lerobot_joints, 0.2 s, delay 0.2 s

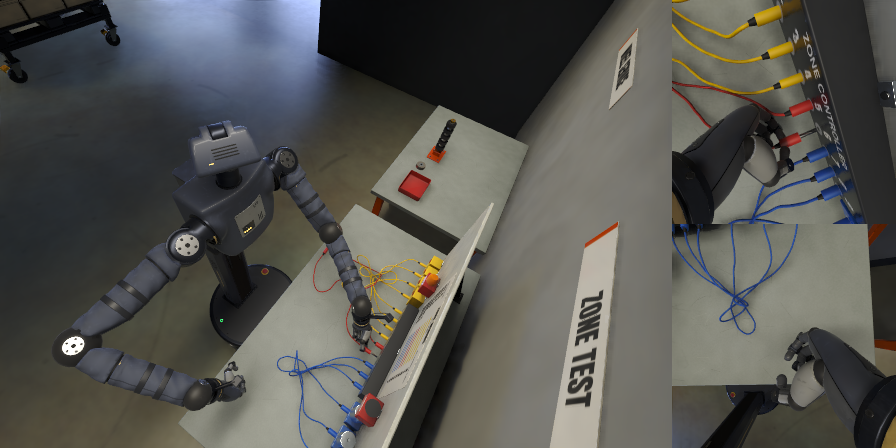R joints 58 93 -83 109 106 -55 47, 355 -373 141, -38 67 -64, 68 -27 -68, 13, tips 17 27 106, 17 67 108, 6 43 74, -10 40 66, -21 39 60. L joints 51 -2 -51 49 35 -66 143, 678 -55 52, 38 -73 -56, -1 -61 79, 3, tips 17 -33 106, 18 -58 108, 6 -45 63, -10 -43 56, -22 -42 51. Torso joints 813. Base. Camera 623 -424 1311, -23 53 -82, 84 54 11
{"right_j1.pos": 57.7, "right_j2.pos": 92.6, "right_j3.pos": -83.1, "right_j4.pos": 109.3, "right_j5.pos": 105.5, "right_j6.pos": -54.6, "right_j7.pos": 46.9, "right_grip.pos": 14, "right_thumb_x.pos": 16.9, "right_thumb_y.pos": 26.7, "right_thumb_z.pos": 106.1, "right_index_x.pos": 17.2, "right_index_y.pos": 67.2, "right_index_z.pos": 107.7, "right_middle_x.pos": 6.4, "right_middle_y.pos": 43.2, "right_middle_z.pos": 74.0, "right_ring_x.pos": -9.6, "right_ring_y.pos": 40.0, "right_ring_z.pos": 66.3, "right_little_x.pos": -21.3, "right_little_y.pos": 38.6, "right_little_z.pos": 59.9, "left_j1.pos": 51.4, "left_j2.pos": -2.1, "left_j3.pos": -51.1, "left_j4.pos": 48.5, "left_j5.pos": 35.2, "left_j6.pos": -65.8, "left_j7.pos": 143.2, "left_grip.pos": 3, "left_thumb_x.pos": 16.8, "left_thumb_y.pos": -33.5, "left_thumb_z.pos": 106.2, "left_index_x.pos": 18.3, "left_index_y.pos": -58.3, "left_index_z.pos": 107.8, "left_middle_x.pos": 6.4, "left_middle_y.pos": -44.8, "left_middle_z.pos": 62.7, "left_ring_x.pos": -10.1, "left_ring_y.pos": -43.5, "left_ring_z.pos": 55.7, "left_little_x.pos": -21.9, "left_little_y.pos": -41.7, "left_little_z.pos": 50.9, "t1.pos": 812.8, "forward.pos": 0.0, "left.pos": 0.0, "turn_left.pos": 0.0}

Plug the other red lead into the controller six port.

{"right_j1.pos": 57.7, "right_j2.pos": 92.5, "right_j3.pos": -83.1, "right_j4.pos": 109.2, "right_j5.pos": 105.6, "right_j6.pos": -54.5, "right_j7.pos": 46.7, "right_grip.pos": 14, "right_thumb_x.pos": 16.9, "right_thumb_y.pos": 26.8, "right_thumb_z.pos": 106.0, "right_index_x.pos": 17.1, "right_index_y.pos": 67.1, "right_index_z.pos": 107.6, "right_middle_x.pos": 6.3, "right_middle_y.pos": 43.2, "right_middle_z.pos": 74.2, "right_ring_x.pos": -9.7, "right_ring_y.pos": 40.0, "right_ring_z.pos": 65.6, "right_little_x.pos": -21.1, "right_little_y.pos": 38.6, "right_little_z.pos": 60.0, "left_j1.pos": 53.9, "left_j2.pos": -2.5, "left_j3.pos": -53.8, "left_j4.pos": 44.5, "left_j5.pos": 39.2, "left_j6.pos": -63.8, "left_j7.pos": 142.0, "left_grip.pos": 0, "left_thumb_x.pos": 18.2, "left_thumb_y.pos": -43.9, "left_thumb_z.pos": 101.1, "left_index_x.pos": 20.2, "left_index_y.pos": -47.3, "left_index_z.pos": 101.8, "left_middle_x.pos": 6.4, "left_middle_y.pos": -44.9, "left_middle_z.pos": 62.7, "left_ring_x.pos": -10.2, "left_ring_y.pos": -43.7, "left_ring_z.pos": 55.4, "left_little_x.pos": -21.4, "left_little_y.pos": -41.7, "left_little_z.pos": 50.9, "t1.pos": 813.5, "forward.pos": 0.0, "left.pos": 0.0, "turn_left.pos": 0.0}
